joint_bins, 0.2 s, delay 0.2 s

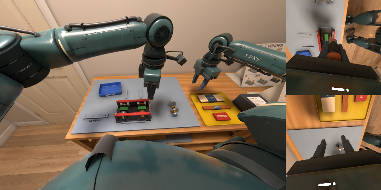R joints 79 83 -74 107 -90 95 -61, 389 -430 159, 0 0 -100, -100 8 0, 50. L joints 102 -9 -85 83 101 -95 -23, 349 -138 228, 0 0 -100, -90 44 0, 29. Torso joints 391. Base. Head -18 47. Camera 105 -25 498, 65 -21 -73, -31 -95 0

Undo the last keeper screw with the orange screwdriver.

128 128 128 128 128 129 128 115 126 129 131 129 126 126 40 0 127 128 128 128 128 128
